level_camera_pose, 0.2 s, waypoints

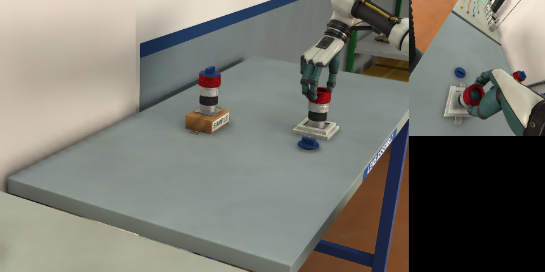R 310 469 1536, 0 100 -1, -75 0 -66, 49, tips 16 15 124, 23 79 125, 6 79 125, -10 40 65, -21 39 59. Base. Camera 575, 2 36 93, 100 -4 0
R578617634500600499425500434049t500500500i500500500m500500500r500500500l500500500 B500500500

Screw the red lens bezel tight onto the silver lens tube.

R577618634500600500412500452035t500511498i500494500m500495499l500500501
